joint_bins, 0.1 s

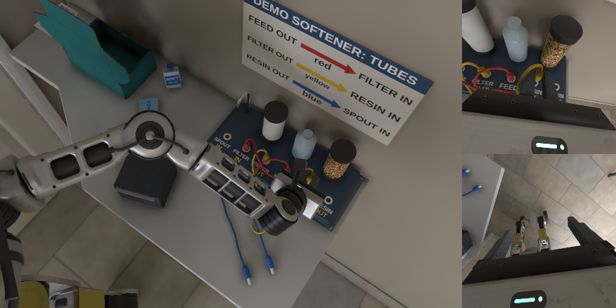R joints 108 45 -85 114 -71 101 -109, 371 -159 269, 0 0 -100, 0 -100 0, 110. L joints 95 19 -124 64 -127 70 -72, 668 268 107, 56 56 -62, 71 -71 0, 14. Torso joints 441. Base. Camera 427 -75 1005, 7 44 -90, 99 -16 0

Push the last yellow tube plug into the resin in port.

128 128 128 128 128 128 128 255 125 125 125 127 122 129 134 0 128 128 128 128
